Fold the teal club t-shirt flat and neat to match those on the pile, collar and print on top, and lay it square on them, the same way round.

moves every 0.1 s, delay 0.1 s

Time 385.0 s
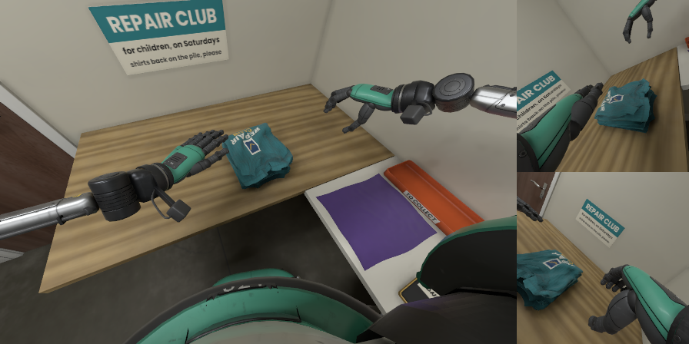C554 R559576352471593525439462570063t515508624i521586625m504586625r488586622l472588609e626521252 L468594318523590536461543419030t555396574i526356596m504346602r482355598l460377585e375544237 E491549

L486500493499495500500
L491500496
hold
hold
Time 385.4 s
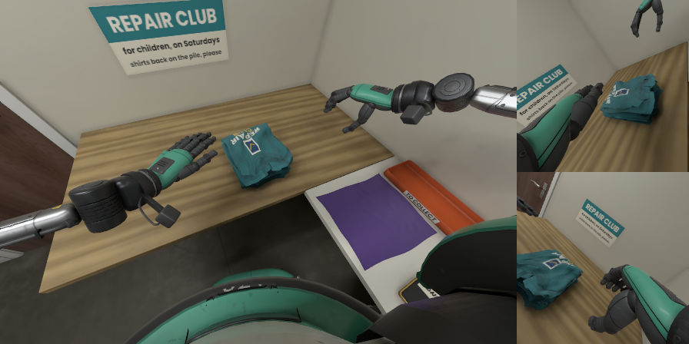C554 R559576352471593525439462570063t515508624i521586625m504586625r488586622l472588609e626521252 L462594316521591537466542416030t555396574i526356597m504346602r482355598l460377585e373542231 E491549

hold
Lt503501501i500502502m500501501
Lt519518512i498510511m500507507r500502502
Lt521547530i497518517m500517515r502511510l502503504
Lt499575544i496527521m500532519r504524518l505509510
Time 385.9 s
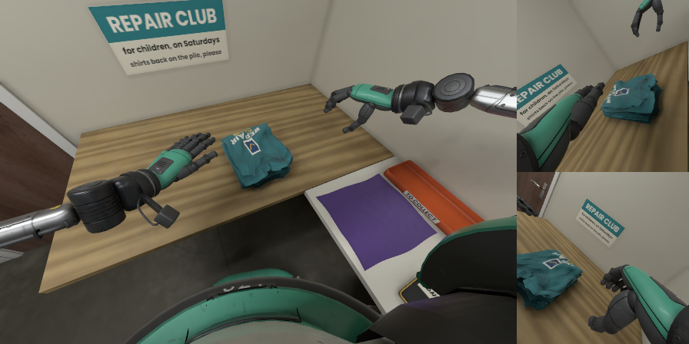C554 R559576352471593525439462570063t515508624i521586625m504586625r488586622l472588609e626521252 L462594316521591537466542416031t562400577i526359600m504349604r482356598l460377585e373542231 E491549

Lt457589539i497526516m500534514r504530519l509515514
Lt446570521m500528508r503520511l509515512
Lt456540504i499510504m500515503r501514506l506509507
Lt479519497i499505502r501508503l503504503
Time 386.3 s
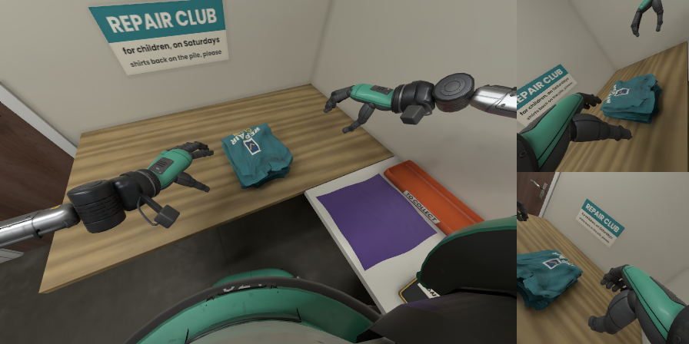C554 R559576352471593525439462570063t515508624i521586625m504586625r488586622l472588609e626521252 L462594316521591537466542416090t539494626i522390622m504387623r487386619l469391599e373542231 E491549

Lt491508498
Lt495504499
hold
hold
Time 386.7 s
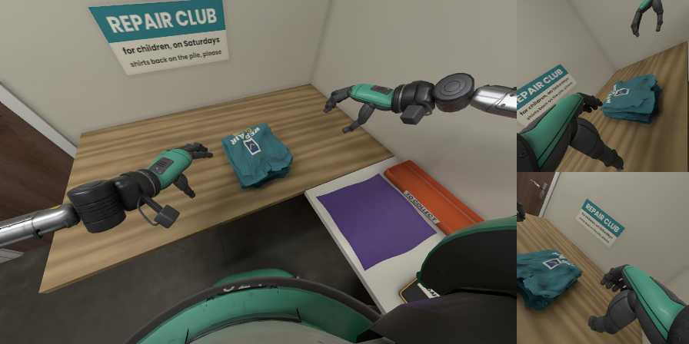C554 R559576352471593525439462570063t515508624i521586625m504586625r488586622l472588609e626521252 L462594316521591537466542416096t516512623i521394624m504393625r488393622l472395602e373542231 E491549

hold
hold
hold
hold
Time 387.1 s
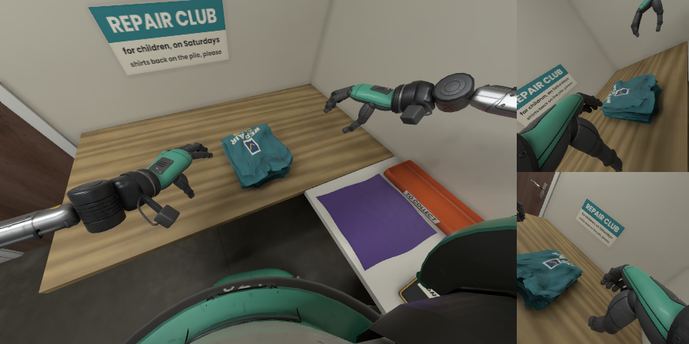C554 R559576352471593525439462570063t515508624i521586625m504586625r488586622l472588609e626521252 L462594316521591537466542416096t515513623i521395624m504393625r488393622l472395602e373542231 E491549

hold
hold
hold
hold
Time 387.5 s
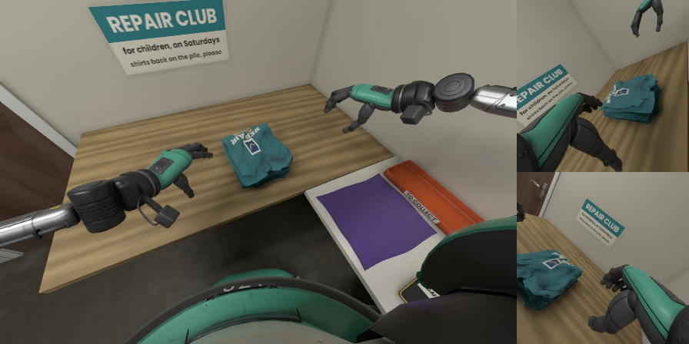C554 R559576352471593525439462570063t515508624i521586625m504586625r488586622l472588609e626521252 L462594316521591537466542416096t515512623i521395624m504393625r488393622l472395602e373542231 E491549

done
